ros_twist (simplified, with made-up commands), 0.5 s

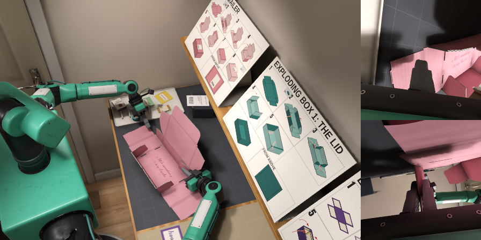R 578 99 40, -14 92 -36, -99 -15 1, 7. L 530 408 41, 14 -65 -75, -11 -76 64, 0. Base. Camera 141 -590 1335, 32 56 -76, 89 -46 4

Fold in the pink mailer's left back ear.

right_twist: {linear: {x: 0.001, y: 0.000, z: 0.000}, angular: {x: 0.00, y: 0.00, z: 0.00}}
right_gripper: {position: 0.000}
left_twist: {linear: {x: 0.095, y: -0.129, z: -0.017}, angular: {x: -0.22, y: 0.17, z: 0.24}}
left_gripper: {position: 0.000}
cmd_vel: {linear: {x: 0.000, y: 0.000}, angular: {z: 0.000}}
